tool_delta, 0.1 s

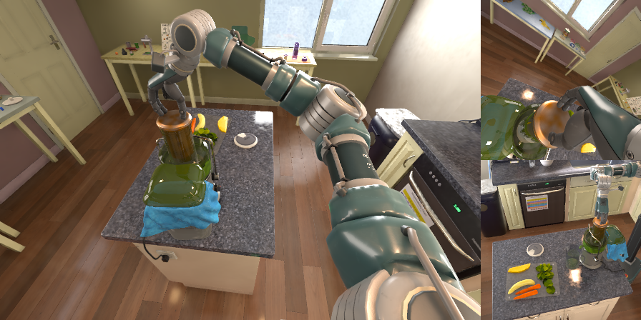R -194 291 479, 0 100 0, -93 0 37, 51, tips 15 11 124, 24 77 125, 6 77 125, -10 41 66, -22 39 59. Base. Head -28 45. Camera 724, 0 71 71, 100 0 0

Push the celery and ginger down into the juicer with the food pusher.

R500500510501500500471t502524497i499491499m500491498r500500497l501500497 B500500500
